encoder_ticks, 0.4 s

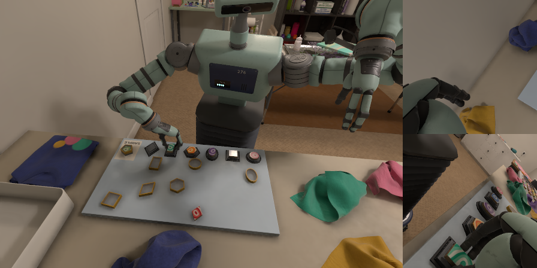R joints 54 55 -22 116 132 -107 -9, 447 -151 38, 0 0 -100, -23 97 0, 19, tips 13 23 105, 18 55 105, 3 53 105. L joints 97 95 -34 117 133 -118 90, 480 291 306, 0 0 -100, -100 0 0, 81, tips 13 10 103, 18 -89 104, 3 -90 105. Torso joints 117. Base. Camera 925 90 560, -73 -20 -66, -28 96 2
2659,2668,1793,3367,3550,828,1941,19,13,23,105,18,55,105,3,53,105,3157,3131,1662,3385,3566,709,3066,81,13,10,103,18,-89,104,3,-90,105,117,0,0,2048

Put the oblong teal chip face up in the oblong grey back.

2688,2682,1789,3366,3575,826,1958,34,13,15,104,18,63,105,3,63,105,3157,3131,1662,3385,3566,709,3066,81,13,10,103,18,-89,104,3,-90,105,117,0,0,2048
